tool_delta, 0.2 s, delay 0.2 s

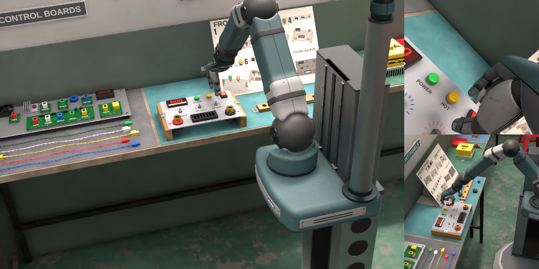R -20 1025 1813, -1 100 0, -31 0 95, 26, tips 15 19 124, 15 76 125, 7 43 74. Base. Camera 1117, -4 56 83, 100 6 0

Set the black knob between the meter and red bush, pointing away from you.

R443451504499512529504t500497500i500502500m500500500 B500500500
